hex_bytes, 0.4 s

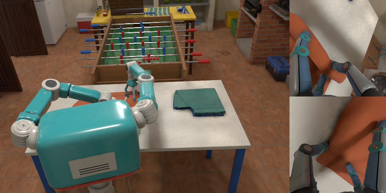R -131 1042 1589, -1 100 1, -99 -1 -11, 56, tips 0 -35 123, 92 0 112, 0 34 122, -90 0 114. L -101 968 1214, 74 67 4, 67 -74 4, 0, tips 0 -11 117, 75 0 122, 0 -24 121, -75 0 122. Base. Camera 1055, -3 56 83, 100 5 0

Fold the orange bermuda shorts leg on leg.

8008008008008008009F18008467FA8008008008007BB8007EC8007F2800800800800800800FFF800800800800800800800800800800800800800800800
